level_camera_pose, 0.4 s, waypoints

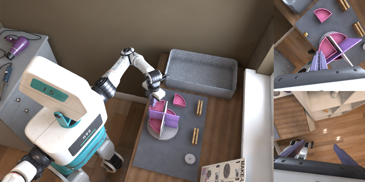R -216 1095 29, 0 100 0, -58 0 -81, 128. L 63 1249 750, 0 100 0, 70 0 -72, 3. Base. Camera 1418, -2 83 56, 100 2 0
R446774257500600500442500419128 L516812438500600500570500428003 B500500500

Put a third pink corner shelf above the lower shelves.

L517814436500600500570500428000
